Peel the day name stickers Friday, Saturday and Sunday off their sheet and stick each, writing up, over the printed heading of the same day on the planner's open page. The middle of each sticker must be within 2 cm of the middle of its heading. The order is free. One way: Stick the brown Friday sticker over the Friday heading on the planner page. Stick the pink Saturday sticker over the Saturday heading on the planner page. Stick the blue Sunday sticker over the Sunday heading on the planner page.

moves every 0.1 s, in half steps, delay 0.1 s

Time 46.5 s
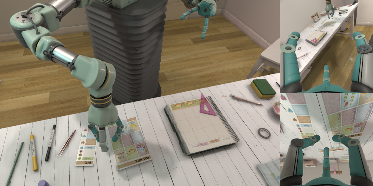C548 R469643324502595470588484455039t500472646i524514646m476514646e413577385 L568610461455529416411488544142t500582647i571459647m429459647e584628571

R416532497528504502500
R446530499518502501500
R476520501
R490508503504500502500
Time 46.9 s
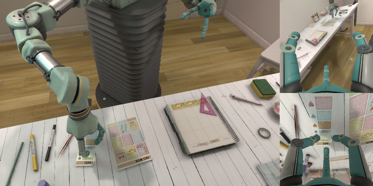C548 R455649324501599485587492452039t500472646i524514646m476514646e410576386 L568610461455529416411488544142t500582647i571459647m429459647e584628571

hold
hold
hold
R502504502
R502512502
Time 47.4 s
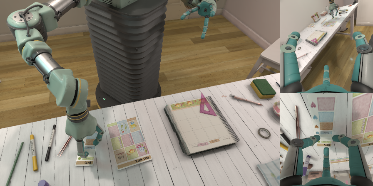C548 R454650324500599486587493452039t500472646i524514646m476514646e411577386 L568610461455529416411488544142t500582647i571459647m429459647e584628571

R502520502
R500522502
R500518502
R500516502
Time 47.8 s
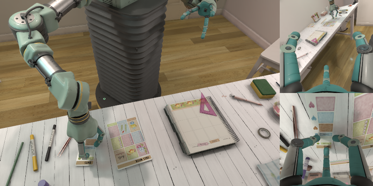C548 R455653324500599486587493452039t500472646i524514646m476514646e412578386 L568610461455529416411488544142t500582647i571459647m429459647e584628571

R500514502
R500514502498500498500
R500518502
R498526502
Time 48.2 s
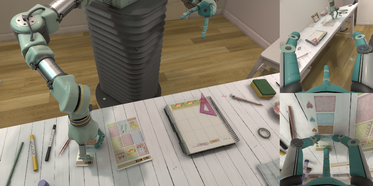C548 R455655324500599486587493452039t500472646i524514646m476514646e412579385 L568610461455529416411488544142t500582647i571459647m429459647e584628571

R500528502m501499500
Rt500502500i495497499m505497498
Rt500504500i493495499m507496498
hold
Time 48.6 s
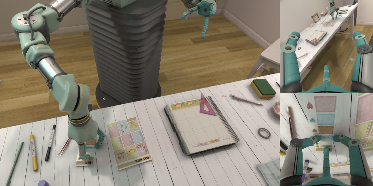C548 R455656324501599485587492451038t500473645i523515645m477513646e412579385 L568609462455528416411488544142t500582647i571459647m429459647e584628571

R498526500500500500500t500502500i495496499
Rt500502500i494496499m502499499
Rt500503500i493495498m503498499
Rt500504500i492494498
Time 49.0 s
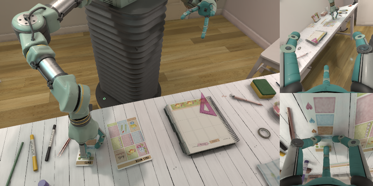C548 R455656324501599486587492451031t500475644i522514645m483510644e413579385 L568610462455528416411488544142t500582647i571459647m429459647e584628571

Rt500505499i491493497m504498498
Rt500506499i490493497m504498498
Ri489492496m504498498
Rt500504500i490493497m504498498
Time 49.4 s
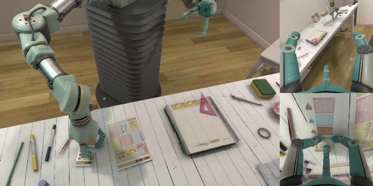C548 R455656324501599486587492451024t500479643i520513644m486508643e413579385 L568610462455528416411488544142t500582647i571459647m429459647e584628571

Rt500503499i490493496m503498498
R492520496t500503499i489492496m503498498
R492520496
hold
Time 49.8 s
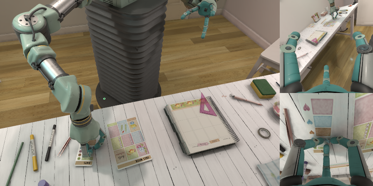C548 R456657324501599486587492452014t500485641i515511642m490506641e413580385 L568610462455529416411488544142t500582647i571459647m429459647e584628571

hold
Rt500495504i499497500
R494512502
hold
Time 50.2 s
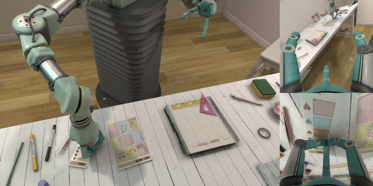C548 R455658324501599486587492451007t500488639i509508640m491505640e413580385 L568610462454529416411488544142t500582647i571459647m429459647e584628571

Rt500500503i496495499m505498499
Rt500498504i498496501m502499501
Rt500496504i500497501m500500501
Rt500495504i501497502m498501502
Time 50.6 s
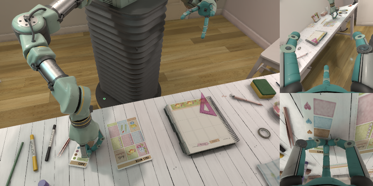C548 R455657324501599486587492451006t500489640i509508641m492505641e412580385 L568610462454529416411488544142t500582647i571459647m429459647e584628571

R496512500t500494504i502498502
R496510502i503498502m498502501
R496508502t500493504i503499502m498501501
Ri504499502m498501501
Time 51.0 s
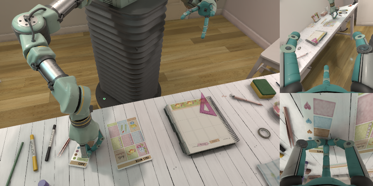C548 R455657324501599486587492451007t500489640i509508641m490506642e413580385 L568610462455529416411488544142t500582647i571459647m429459647e584628571

R494506502i504500502
R494504502m499501501
R494500502t500493504
R496498502
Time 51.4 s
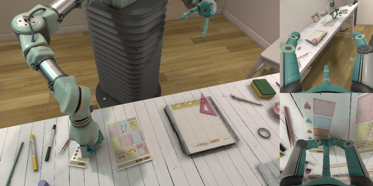C548 R455657324501599486587492451008t500489641i509508642m488507643e412579385 L568610461455529416411488544142t500582647i571459647m429459647e584628571

R496494502t500493504i504500502
R496494502
R496492504m499500500
R496490504
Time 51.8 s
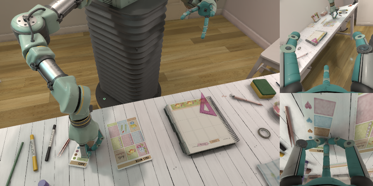C548 R455656324501599486587492451013t500486643i512508643m488507644e412579385 L568610461455529416411488544142t500582647i571459647m429459647e584628571

R498488502
R500488502
hold
hold
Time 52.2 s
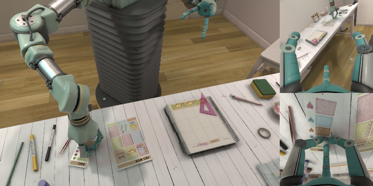C548 R455655324501599486587492451016t500481645i513508644m487507644e412579386 L568610461455529416411488544142t500582647i571459647m429459647e584628571

hold
hold
R498492502
R498488502
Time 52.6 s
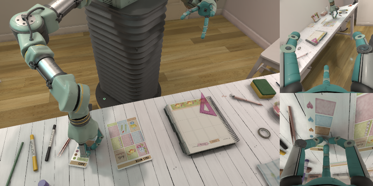C548 R455655324501599486587492451016t500481645i513508644m487507644e412578386 L568610461455529416411488544142t500582647i571459647m429459647e584628571

R498482502
R500478504
R500476502
R500476502
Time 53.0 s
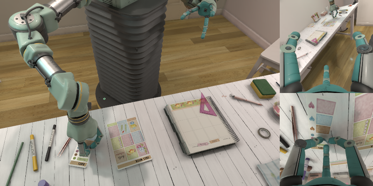C548 R455653324501599486587492451016t500481645i513508644m487507644e411578386 L568610461455529416411488544142t500582647i571459647m429459647e584628571

R500482502
hold
hold
hold
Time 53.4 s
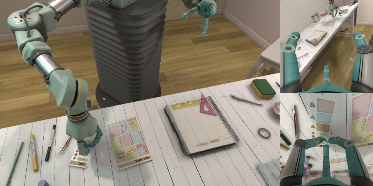C548 R455650324501599486587492451016t500481645i513508644m487507644e411577386 L568610461455529416411488544142t500582647i571459647m429459647e584628571

R506484504498500500500
R518470503492498500500
R550458505482496499500
R580454505472492498500
R609460507466490496500e527500486
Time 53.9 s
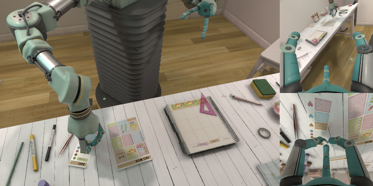C548 R458647324501598482588491452016t500481645i513508644m487507644e410576386 L568610461455529416411488544142t500582647i571459647m429459647e584628571

R623466507464488496500
R631476506466488496500
R632480504470488496500
R633488506476488495500
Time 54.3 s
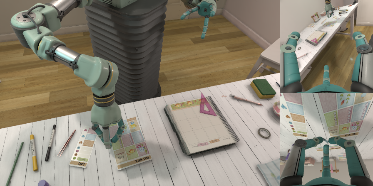C548 R477641324504593463590480461016t500481645i513508644m487507644e416577384 L568610461455529416411488544142t500582647i571459647m429459647e584628571

R632488504482488497500
R632492504488488499500
R632494504492488498500
R632500504498488500500
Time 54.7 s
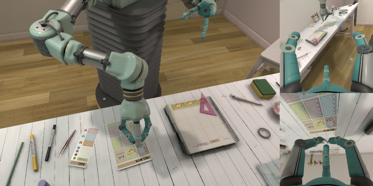C548 R500639324509588453592474470016t500481645i513508644m487507644e430581380 L568610461455529416411488544142t500582647i571459647m429459647e584628571

R632502504502488502500
R632506502508488504500
R630510502512488505500
R624516502516488505500
